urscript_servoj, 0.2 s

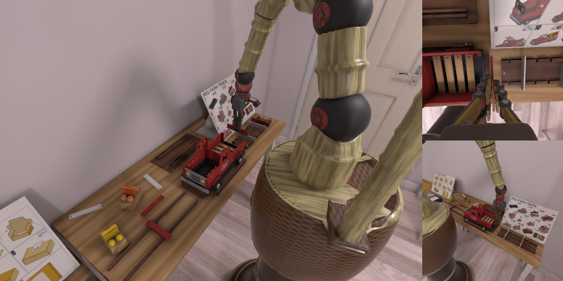R joints 53 24 39 94 2 21 -39, 354 -418 145, 4 -2 -100, -26 -96 1, 4. Torso joints 423. Base. Camera 178 557 799, 25 -76 -60, -95 -32 1
servoj([0.9197, 0.4120, 0.6755, 1.6363, 0.0389, 0.3733, -0.6880])
rq_move(247)
set_torso([0.423])
set_base([0.000, 0.000, 0.0000])

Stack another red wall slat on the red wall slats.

servoj([0.8407, 0.3256, 0.6898, 1.7215, 0.0780, 0.3627, -0.6449])
rq_move(255)
set_base([0.000, 0.000, -0.0001])
